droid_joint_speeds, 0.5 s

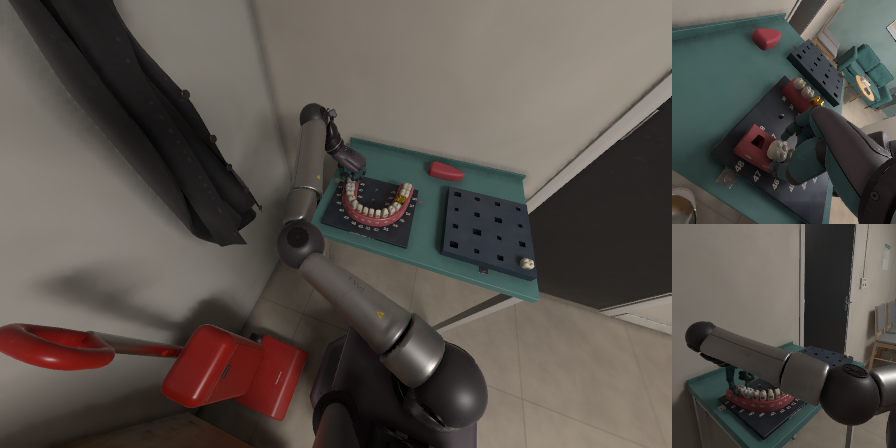R joints -68 82 -97 50 51 104 91, 550 317 867, 0 0 -100, 14 -99 0, 23, tips 14 21 125, 15 71 126, 7 45 63, -10 42 57, -22 41 51. Torso joints 543. Base. Camera 9 180 1416, 52 19 -83, 34 -94 0

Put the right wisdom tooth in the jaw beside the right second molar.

[-0.15, -0.10, -0.09, 0.72, -0.08, -0.57, -0.91, 0.74, 0.002, 0.003, 0.000, 0.000, -0.003, 0.000, 0.000, -0.002, 0.012, 0.000, -0.002, 0.009, 0.001, -0.002, 0.009, 0.000, 0.000, 0.000, 0.000]
